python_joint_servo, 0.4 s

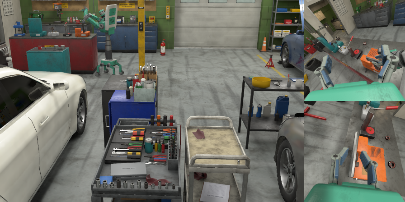R joints 102 2 111 79 56 82 52, 614 98 783, 72 31 -62, 39 -92 0, 34. L joints 146 46 80 99 -92 -52 -147, 550 200 1014, 89 -38 -26, -44 -88 -19, 116. Torso joints 346. Base. Camera -4410 6649 1643, 42 -85 -33, -90 -44 0
right.servo_j([1.777, 0.032, 1.944, 1.385, 0.969, 1.435, 0.909])
right.gripper.move(0.034)
left.servo_j([2.551, 0.796, 1.391, 1.732, -1.600, -0.900, -2.573])
left.gripper.move(0.116)
torso.move(0.346)
base.move(0.000, 0.000, 0.000)

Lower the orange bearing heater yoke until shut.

right.servo_j([1.774, 0.028, 1.940, 1.378, 0.967, 1.429, 0.907])
right.gripper.move(0.000)
left.servo_j([2.551, 0.797, 1.392, 1.733, -1.600, -0.900, -2.574])
